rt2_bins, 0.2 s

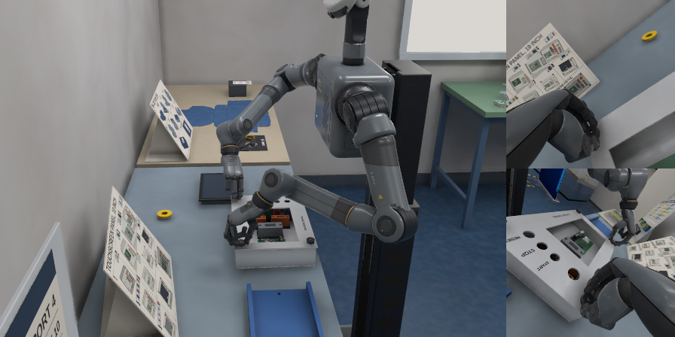R 385 -159 92, 1 0 -100, -7 100 0, 14, tips 17 32 123, 25 65 124, 6 60 122, -13 40 62. L 384 151 92, -1 0 -100, -100 -7 1, 14, tips 15 -32 122, 25 -63 124, 6 -62 123, -13 -41 62. Base. Camera 450 1497 928, -7 -91 -41, -100 7 1

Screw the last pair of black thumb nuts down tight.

0 128 128 128 128 128 128 255 128 128 128 128 128 128 128 128 128 128 128 127 128 128 128 128 128 128 255 128 128 128 128 128 128 128 128 128 128 128 126 128 128 128
